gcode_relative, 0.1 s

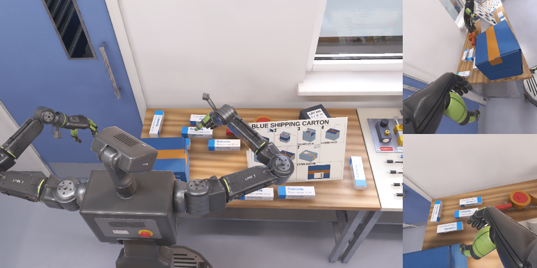R 483 -187 1067, -6 70 -71, 86 -33 -39, 50, tips 15 15 124, 21 79 126, 4 79 125, -12 79 122, -28 82 109. L 404 308 1073, 0 0 -100, -51 86 0, 50, tips 15 -14 124, 21 -79 125, 4 -79 125, -12 -80 122, -28 -81 109. Base. Camera -548 -346 2331, 61 10 -79, 7 -100 -7

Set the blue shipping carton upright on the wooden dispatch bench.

T1 G91 G1 X0.3 Y-0.4 Z-0.2
T2 G91 G1 X0.3 Y-0.3 Z0.0 A0.0 B0.0 C0.0 S49.9
M100 (base) -15.9 1.0 0.0
